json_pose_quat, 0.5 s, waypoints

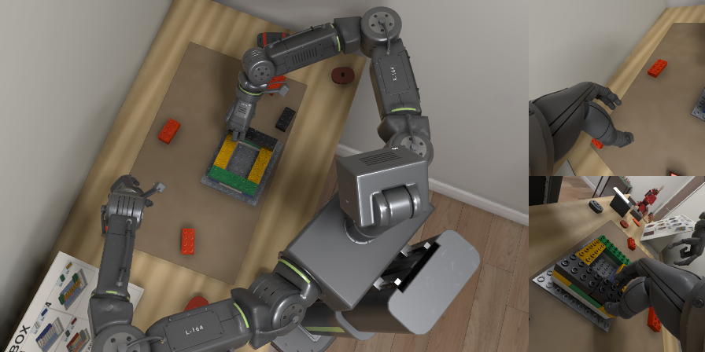R 416 -82 76, 0 1 -100, -34 94 1, 27, tips 11 18 104, 19 58 105, 5 58 105, -8 36 47, -18 35 43. L 465 220 131, -24 -24 -94, -97 9 22, 51, tips 13 -7 104, 21 -70 106, 5 -71 105, -8 -34 56, -18 -33 50. Base. Camera 137 322 1346, 12 -27 -96, -73 -67 10
{"right": {"position": [0.416, -0.082, 0.076], "rotation": [0.001, 0.173, -0.985, -0.004], "gripper": 0.027, "thumb": [0.011, 0.018, 0.104], "index": [0.019, 0.058, 0.105], "middle": [0.005, 0.058, 0.105], "ring": [-0.008, 0.036, 0.047], "little": [-0.018, 0.035, 0.043]}, "left": {"position": [0.465, 0.220, 0.131], "rotation": [0.170, 0.675, -0.718, 0.007], "gripper": 0.051, "thumb": [0.013, -0.007, 0.104], "index": [0.021, -0.070, 0.106], "middle": [0.005, -0.071, 0.105], "ring": [-0.008, -0.034, 0.056], "little": [-0.018, -0.033, 0.050]}, "base": [0.000, 0.000, 0.000]}

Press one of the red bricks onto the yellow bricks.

{"right": {"position": [0.416, -0.082, 0.075], "gripper": 0.012, "thumb": [0.014, 0.033, 0.101], "index": [0.019, 0.051, 0.104], "middle": [0.005, 0.051, 0.103], "ring": [-0.009, 0.035, 0.047]}, "left": {"position": [0.474, 0.245, 0.131], "rotation": [0.143, 0.724, -0.674, 0.021], "gripper": 0.052, "thumb": [0.012, -0.007, 0.104], "index": [0.021, -0.071, 0.106], "ring": [-0.009, -0.034, 0.055]}}
